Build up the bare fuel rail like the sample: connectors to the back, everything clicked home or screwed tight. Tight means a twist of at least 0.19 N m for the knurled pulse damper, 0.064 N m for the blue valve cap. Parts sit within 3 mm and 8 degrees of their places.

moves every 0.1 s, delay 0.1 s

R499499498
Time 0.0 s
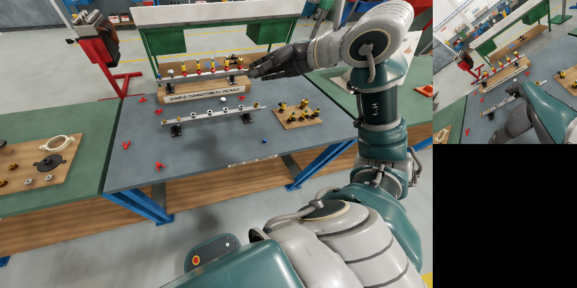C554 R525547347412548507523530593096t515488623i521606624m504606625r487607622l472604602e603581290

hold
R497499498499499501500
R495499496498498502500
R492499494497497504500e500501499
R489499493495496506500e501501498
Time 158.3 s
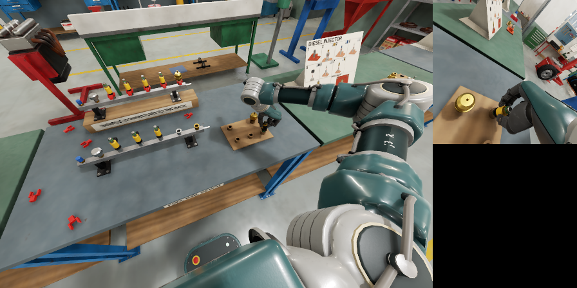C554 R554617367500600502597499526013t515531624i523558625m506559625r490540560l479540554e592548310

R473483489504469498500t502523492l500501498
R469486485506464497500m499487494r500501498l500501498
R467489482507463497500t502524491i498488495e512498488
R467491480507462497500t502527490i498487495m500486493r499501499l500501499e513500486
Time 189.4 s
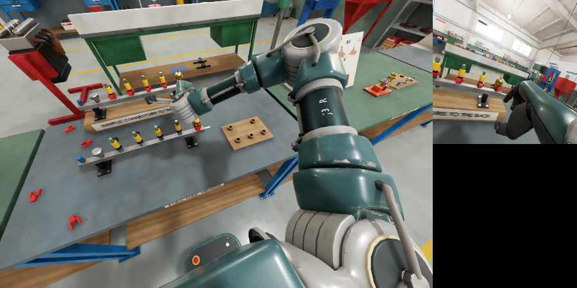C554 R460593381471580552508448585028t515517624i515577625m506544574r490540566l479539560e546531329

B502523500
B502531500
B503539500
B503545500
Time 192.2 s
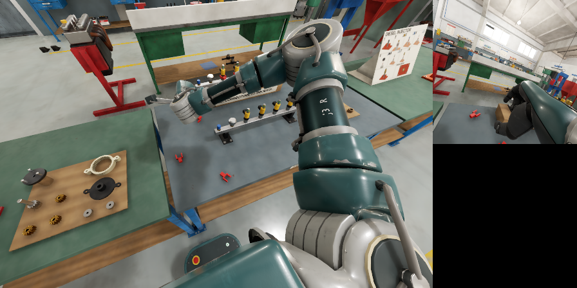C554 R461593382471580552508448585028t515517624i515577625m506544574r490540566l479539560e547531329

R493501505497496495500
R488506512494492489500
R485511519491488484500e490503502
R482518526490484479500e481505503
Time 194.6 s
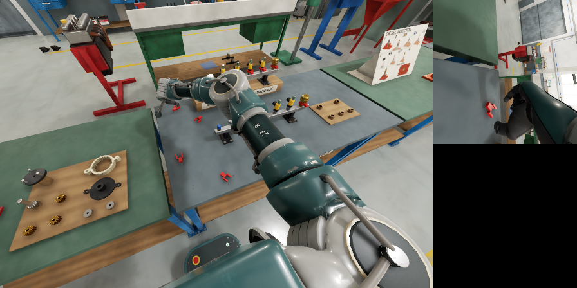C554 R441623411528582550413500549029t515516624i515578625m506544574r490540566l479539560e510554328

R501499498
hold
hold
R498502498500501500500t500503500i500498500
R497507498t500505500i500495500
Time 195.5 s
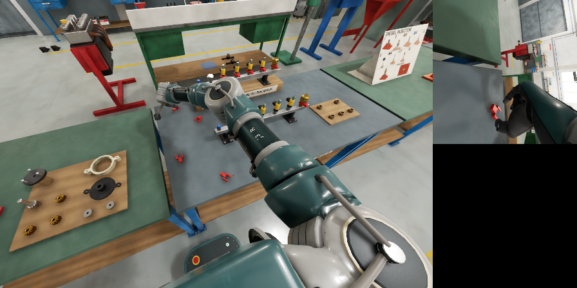C554 R439630411529582549414500551021t515522624i515572625m506544574r490540566l479539560e505561325

R499510500501501500500t500504500i500496500
R500505499t500504500i500496500
R501501498500499500500t500504500i500496500
Rt500504500i500496500
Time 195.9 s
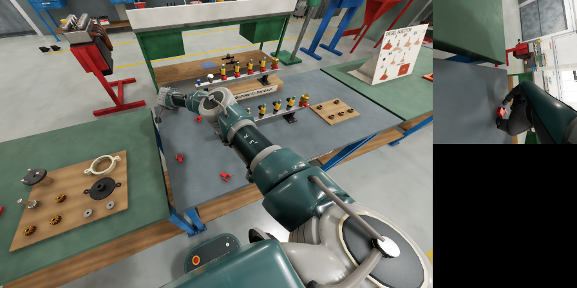C554 R439634412530582549414500552014t515526624i515567625m506544574r490540566l479539560e503564324

R501499498500499500500t500504500i500496500
R500499497501499500500t500504500i500495500
R500499497501499500500t500504500i500495500
R500499497500498500500t500504500i500495500
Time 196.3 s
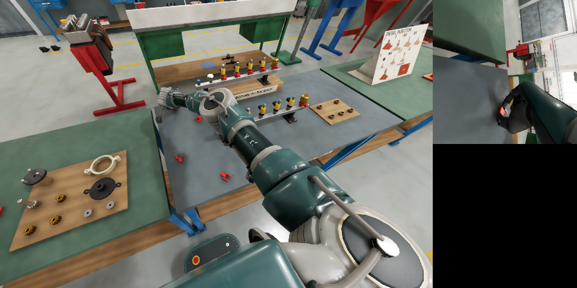C554 R439634412529582550414500550007t515531624i515562625m506544574r490540566l479539560e503564324

Rt500504500i501495500
R501499497500499500500t500499500
Rt501505498i501495498m500500499
Rt501511496i501490496m500500497r500500497l500500498
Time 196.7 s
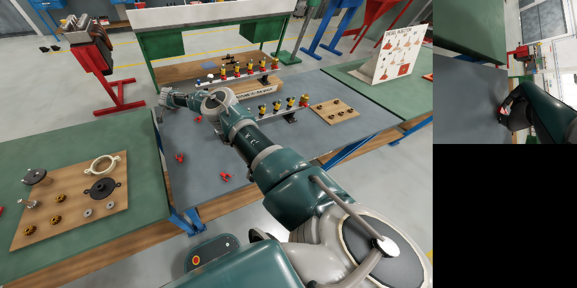C554 R439634412528582550413500549004t515532625i516559626m506544574r490540566l479539560e504563325

Rt502516495i502487495l501500497
Rt501514496m500500497r500500497
Rt500507498i501494498m500500497r500500497l501501497
R500495498t500505499i501495499m500500497r500500497
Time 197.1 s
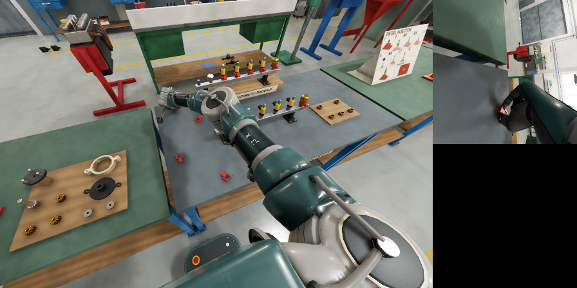C554 R439634412528582550413500549002t515534624i516558625m506544571r490540563l479539557e504564325

R501489498m500500497r500500497l500500498
R503478497i501494498m500500497r500501497l500500498
R505467496m500500497e513476508
R509457495t501507498l500501499e518467509
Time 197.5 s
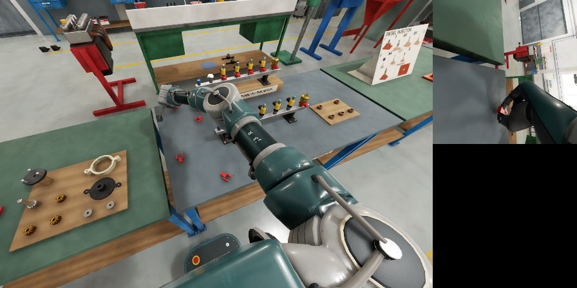C554 R440627412528582550413500549003t515533624i516558625m507544567r490541559l479540554e509557327

R513451494r499501499e523464508
R520449494e528464507
R526450492t501508498i501492498m500501499r500501499l500501499
R533455491t501509497i501491497m500501498r500501498
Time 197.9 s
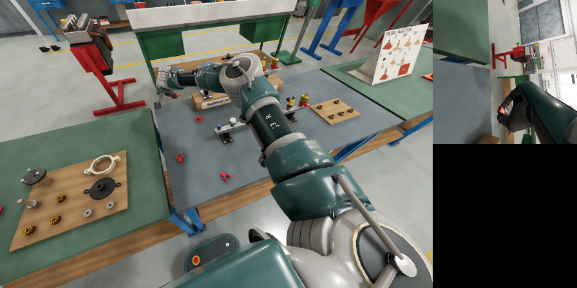C554 R446606410527582551412499548003t515534624i516559625m507544565r490542558l479541553e522540330

R538460490t502510497i502489496l500501499
R543465489t502512496i502488495
R547470488t502513496i502487496m500500499r500501499l500500499e548478494
R550475487i502488496e549482491
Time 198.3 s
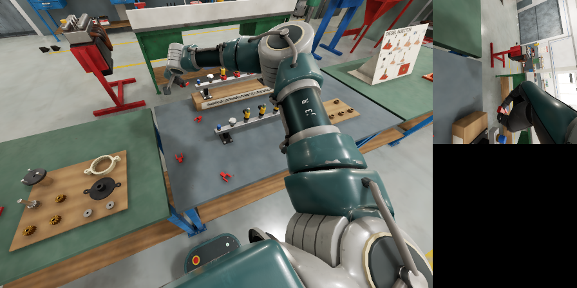C554 R463590407527582551412499548002t515534624i516558625m507545564r490542556l478542552e543528328

R552479487e550488488
R554484487e550494486
R555487487e551498483
R555491487499498500500e552503480
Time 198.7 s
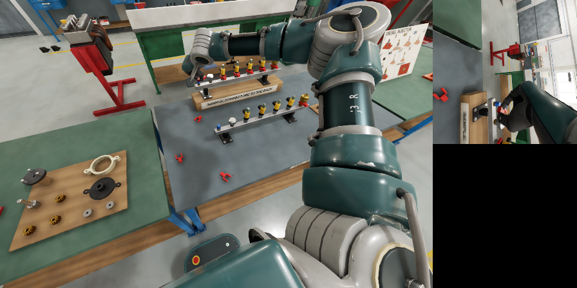C554 R485581402527582551412499548002t515534624i517558625m507545563r490543556l478542551e566524322

R556493486499495501500
R556495486500491503500
R556496486500488504500
R557497486500486504500
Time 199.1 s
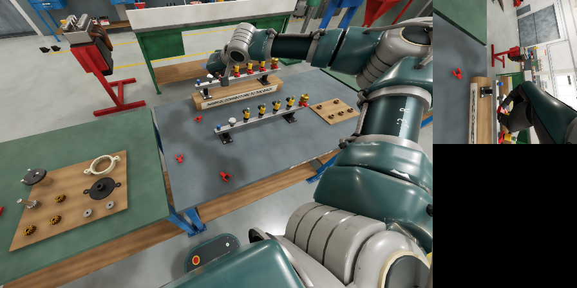C554 R510578396519582554408496539002t515534624i517558625m507545563r490543556l478542551e590531309

R556497486501485503500
R556497487501486501500
R555497487500488498500
R555498488499491495500
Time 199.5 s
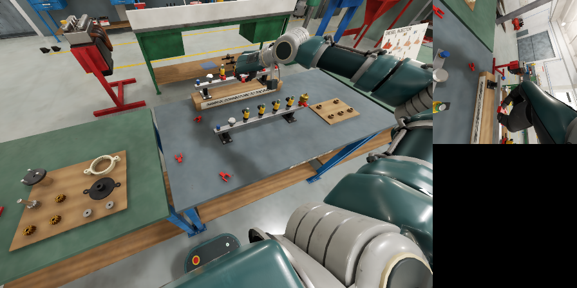C554 R534577391506582557402493520002t515534624i517558625m507545563r490543556l478542551e605543294

R555500488499493492500
R555503487498493491500
R555505487498494490500
R554510488498493491500
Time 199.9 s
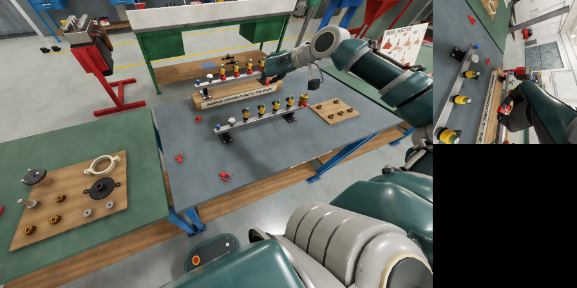C554 R558578386508582557400504509002t515534624i517558625m507545563r490543556l478542551e611549285

R553515489498492493500
R551522489498490496500
R547528489498487500500t503511497i501490496
R540535491499485503500t502510497i500491497
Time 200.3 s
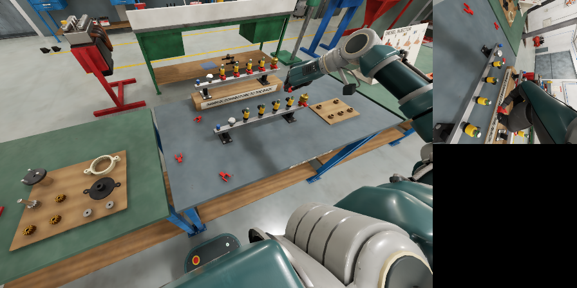C554 R580586381507582556401512495002t515534624i517558625m507545563r490543556l478542551e614553279

R533541493499483506500t502505498i500495498
R523542495499484507500m500500501r500500501l501500501
R515538497500486506500t501505499r500499501
R508529499500490504500t500506499r500499501
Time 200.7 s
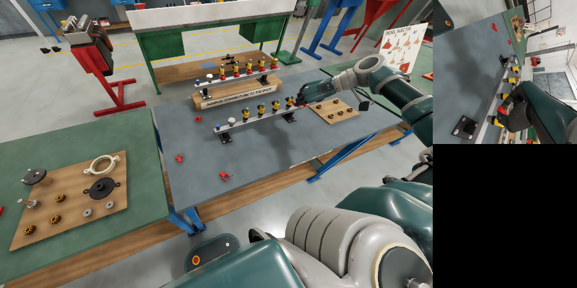C554 R592604378486583554404503472003t517533624i516558625m507545564r490543556l478542551e612552284

R502519501500494502500
R499510501
R499504500m500499501r500500501l500499501
R498500500
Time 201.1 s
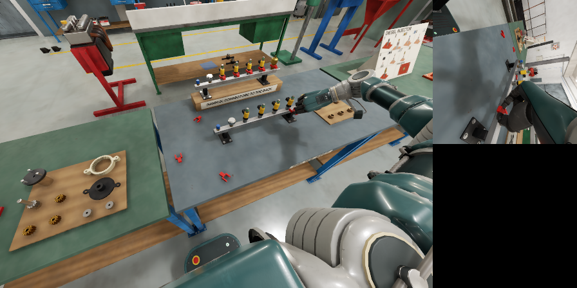C554 R594611379480582553407500464003t517533624i516559625m507545564r490542557l479541552e609551288

hold
hold
R499500499
hold
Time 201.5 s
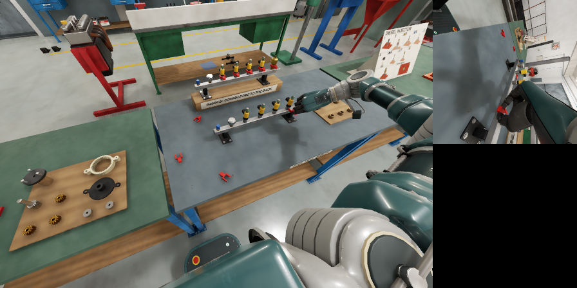C554 R594611380480582553407500464003t517534624i516559625m507544565r490542558l478541553e609551289

R499499499
R499498498501499501500
hold
R499499498500500500500
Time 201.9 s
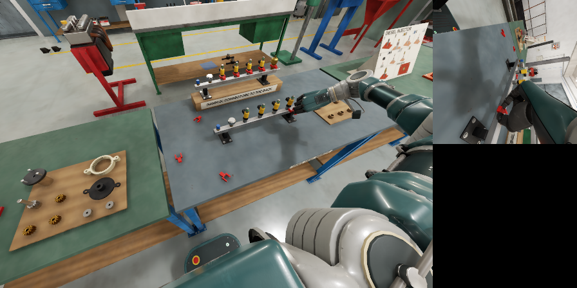C554 R594612380479582554407500463003t517534624i516559625m507544565r490542558l478541553e609551289

Rt499506498
hold
hold
hold
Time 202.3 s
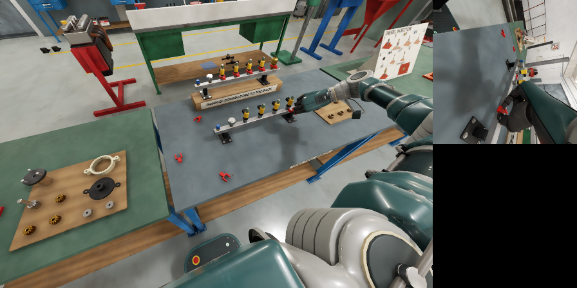C554 R594612380479582553407500464003t516534624i516559625m507544565r490542558l478541553e609551290

hold
hold
R499498499
R499497501501500501500
R498497504
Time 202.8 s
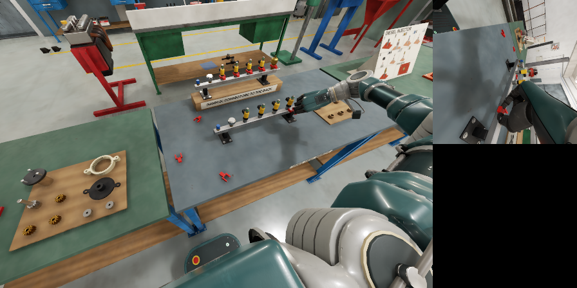C554 R594611380479582553407500464003t515534624i516559625m507544565r490542558l478541553e608551290

R497497506501499501500
R496498507
R496499507
R495498508
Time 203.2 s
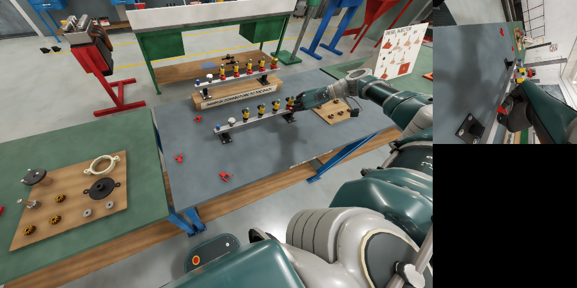C554 R592611384477581554407499463003t515534624i516559625m507544565r490542558l478541553e606550294

R495499508
R495499508
R494498508t500507498i501493498
R494498508t498508498i501492498m500501499r499500499l500501499
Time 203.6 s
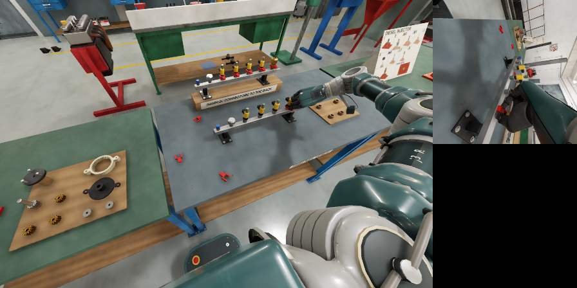C554 R591611388477581554407499463002t517534624i516559625m507544565r490542558l478541553e603550299

R494498509t498509498i501490497r499501498
Rt497510497i501488496m500501499l500501499
R495499507t498512496i501487495m500500499
R497499501i502486495
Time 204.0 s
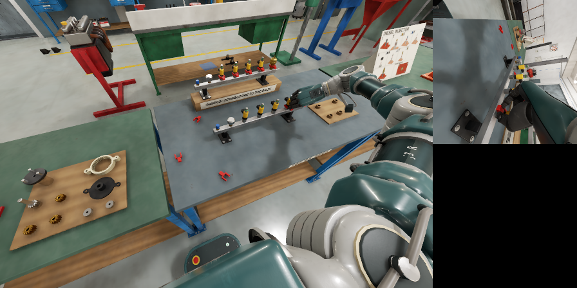C554 R591611389477582553407499462002t518535624i517559625m507545564r489543556l478542552e601550301

R499499496
R500499494501501500500l501500499
R499499493t499513496i501488496
hold
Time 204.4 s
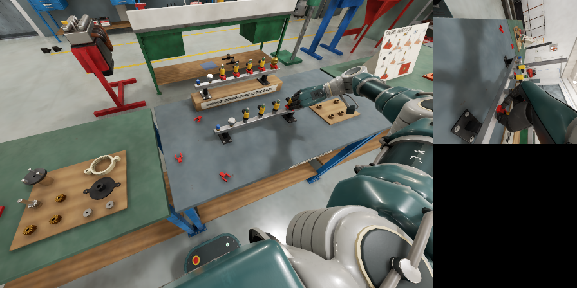C554 R592611386478581554407499464002t517534624i517558625m507545563r489543556l478542551e605550296

Rt501512496i501490496
R499498496t502514495i502489496
Rt502515495e499510501
hold
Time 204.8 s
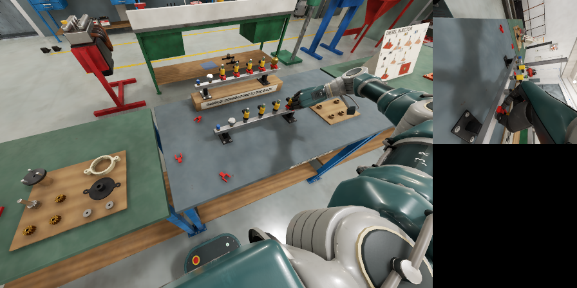C554 R592611386478581555407499463003t516533624i516557625m507545563r489543556l478542551e605552295

hold
hold
Rt502511497i501491497
R499499497t500504499i500497499
Rt500499500i500501500
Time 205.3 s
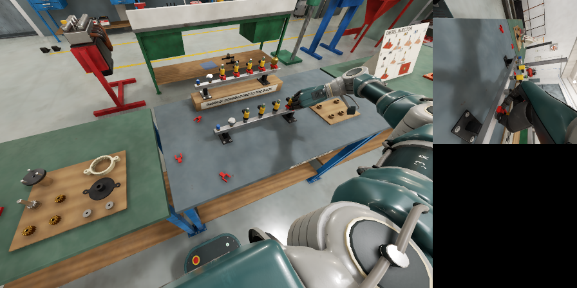C554 R592611386478581555407499463003t516533624i516558625m507545563r489543556l478542551e605553295

R499498497t500499500i500501500
R499495496t500498500i500502500
R497492494i500502500
R490489489500500498500t500495500i500506500m500500502r500499501l500499501
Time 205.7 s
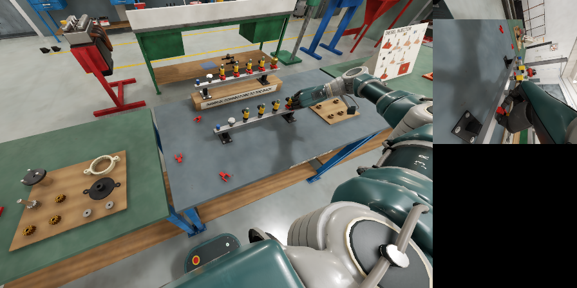C554 R592610386478581555407499464006t516531624i516560625m507545563r489543556l478542551e606552294

R481488485499501497500t500490500i499512500m500500504r500500503
R467490480499503495500t500487500i499515500m500500505r500498506l500499504
R455494477499504493500m499499507r500499503l501498504
R448499476499505492500i500506500m499499507r501498504l501499506
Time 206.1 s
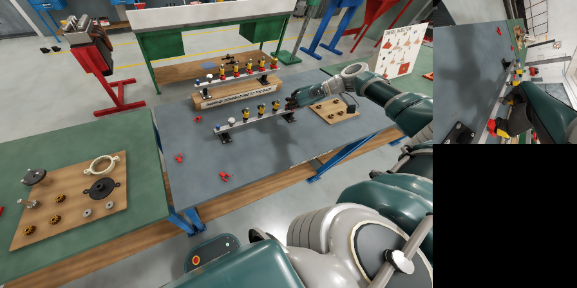C554 R581606379485583554406504466025t516520624i515574625m507545568r490541561l478540554e612552283

R446503476499505492500i500502500r501498504
R445505475499504493500l500500503
R445505475500503495500r500500502
R446505475500501497500l500500501
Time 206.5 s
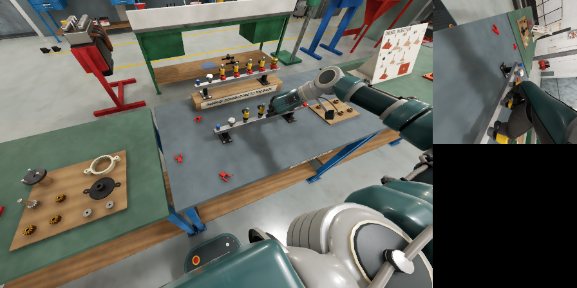C554 R559608370498584553405515473029t516516624i515577625m506544574r491539565l478539559e613552281

R446505476r499501501
R446505476499499501500
R447505476499498503500
R447505475499497505500
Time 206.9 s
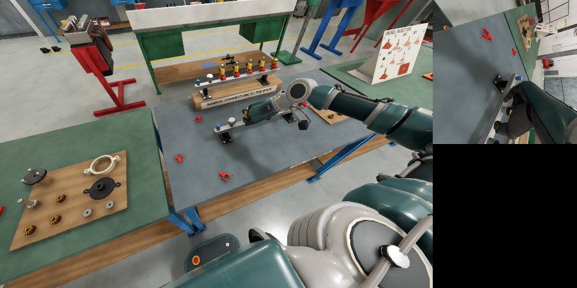C554 R535610360499585553405516472029t516516624i515577625m506544574r490540566l478539559e611552286

R448505475499496506500
R448506476498495506500e487501523
R448506477497495506500e485500525
R447505477497496506500e480500528
